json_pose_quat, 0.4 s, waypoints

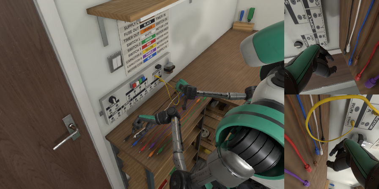R 532 -296 55, 11 -84 -53, 99 10 6, 8, tips 14 31 125, 16 63 125, 6 44 74, -10 40 66, -22 39 60. L 518 198 75, 16 83 -53, -99 12 -12, 8, tips 15 -31 124, 16 -64 125, 6 -43 74, -10 -40 66, -21 -39 60. Base. Camera 26 596 831, 56 -54 -63, -74 -66 -9
{"right": {"position": [0.532, -0.296, 0.055], "rotation": [0.375, 0.598, 0.639, -0.305], "gripper": 0.008, "thumb": [0.014, 0.031, 0.125], "index": [0.016, 0.063, 0.125], "middle": [0.006, 0.044, 0.074], "ring": [-0.010, 0.040, 0.066], "little": [-0.022, 0.039, 0.060]}, "left": {"position": [0.518, 0.198, 0.075], "rotation": [0.395, -0.603, 0.634, 0.280], "gripper": 0.008, "thumb": [0.015, -0.031, 0.124], "index": [0.016, -0.064, 0.125], "middle": [0.006, -0.043, 0.074], "ring": [-0.010, -0.040, 0.066], "little": [-0.021, -0.039, 0.060]}, "base": [0.000, 0.000, 0.000]}

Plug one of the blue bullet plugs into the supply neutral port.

{"right": {"position": [0.535, -0.266, 0.039], "rotation": [0.360, 0.613, 0.632, -0.310], "gripper": 0.007, "thumb": [0.015, 0.031, 0.124], "index": [0.016, 0.062, 0.125], "ring": [-0.010, 0.040, 0.065], "little": [-0.022, 0.039, 0.059]}, "left": {"position": [0.523, 0.208, 0.039], "rotation": [0.352, -0.636, 0.613, 0.309], "index": [0.015, -0.063, 0.125], "middle": [0.006, -0.043, 0.073], "ring": [-0.010, -0.040, 0.065]}}
